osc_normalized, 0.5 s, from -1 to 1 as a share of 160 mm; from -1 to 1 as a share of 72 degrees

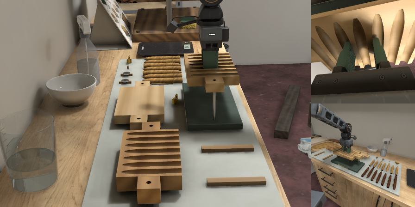R 478 -150 152, 0 1 -100, -33 -95 -1, 37. Base. Camera 987 962 557, -28 -88 -40, -95 32 -3

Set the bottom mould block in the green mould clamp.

[0.021, -0.003, -0.048, -0.019, -0.004, 0.000, 0.97, -0.001, 0.000, 0.001]
